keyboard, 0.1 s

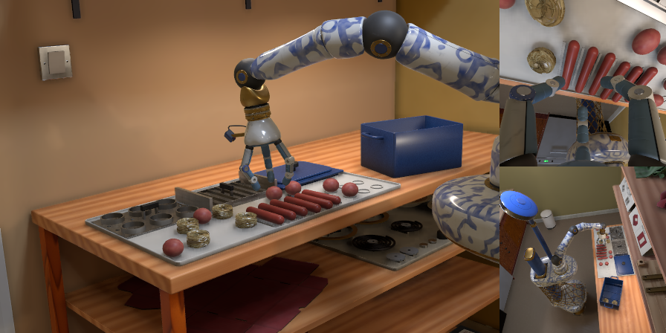R 32 410 1484, 15 99 -4, 87 -11 49, 61, tips 0 -39 147, 34 20 147, -33 19 147. Base. Camera 505, -1 25 97, 100 4 0

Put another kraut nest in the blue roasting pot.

> a16 f4 s14 x1
